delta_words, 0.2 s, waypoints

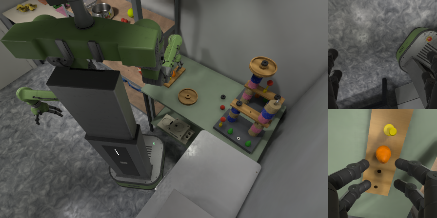R 49 1114 1094, 1 100 0, -91 1 42, 37, tips 18 -27 147, 18 27 147, -18 26 147, -18 -27 147. L -792 1100 659, 0 100 0, 91 0 40, 126, tips 18 74 147, 18 -74 147, -18 -74 147, -18 74 147. Base. Camera 1942, -3 84 54, 100 3 0

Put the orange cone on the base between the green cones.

R left 2 down 2 away 3 tipaway 0 open 1t500500500i500500500m500501500r500500500 L near 1 tipaway 0 B500500501
